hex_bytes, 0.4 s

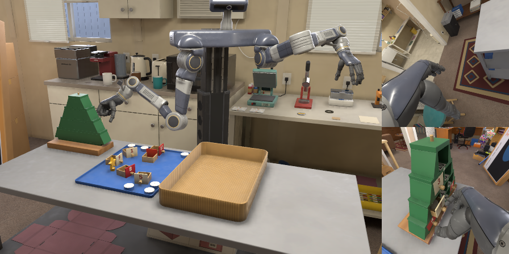R -434 498 1612, -15 81 -56, -97 -1 24, 37, tips 15 11 124, 15 82 125, 7 44 74, -10 41 64, -22 39 58. L 736 293 1588, 0 100 0, -32 0 95, 96, tips 15 12 123, 21 -106 124, 4 -106 125, -13 -107 122, -28 -104 102. Base. Camera 629, 0 32 95, 100 0 0

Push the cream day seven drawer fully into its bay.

8807A785783E80279E9E88008008008008008008008008008017F380E80B7FB810800800800800800800000800800800800800800800800800800800800800800800800800800
